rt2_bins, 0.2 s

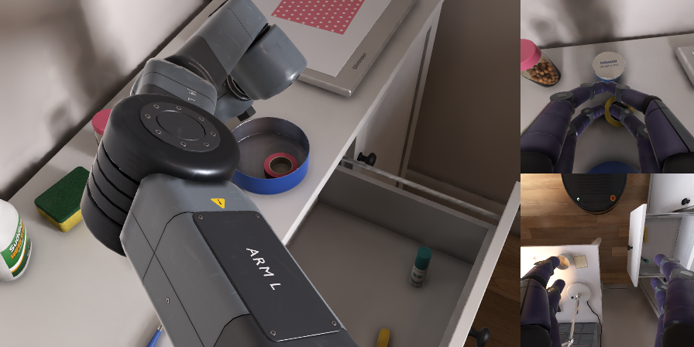R 524 104 1112, 0 0 -100, 0 100 0, 151, tips 22 -87 176, 22 87 176, -22 87 176, -22 -87 176. L 644 813 832, 11 66 -74, 99 -17 0, 0, tips 22 7 176, 22 -9 176, -22 -12 176, -22 12 176. Camera -13 287 1629, 56 34 -75, 49 -87 -2

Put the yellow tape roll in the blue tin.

0 128 128 128 128 128 128 0 128 128 128 128 128 128 128 128 128 128 128 128 128 127 138 128 128 128 255 128 128 128 128 128 128 128 128 128 128 128 128
